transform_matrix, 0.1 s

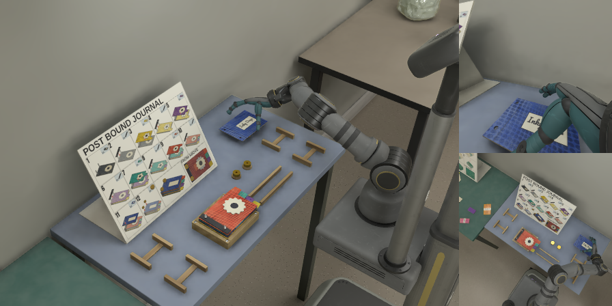R 600 -47 41, 8 71 -70, 100 -3 8, 81, tips 13 -23 96, 18 102 97, 3 102 98. Base. Camera -297 1306 1264, 44 -63 -64, -80 -60 4
matrix: -0.034 0.996 0.077 0.600 0.707 -0.030 0.707 -0.047 0.707 0.078 -0.703 0.041; gripper: 0.081; thumb: 0.013 -0.023 0.096; index: 0.018 0.102 0.097; middle: 0.003 0.102 0.098
base: 0.000 0.000 0.000

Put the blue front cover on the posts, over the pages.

matrix: -0.034 0.996 0.077 0.600 0.707 -0.030 0.706 -0.048 0.706 0.079 -0.704 0.039; middle: 0.003 0.102 0.097
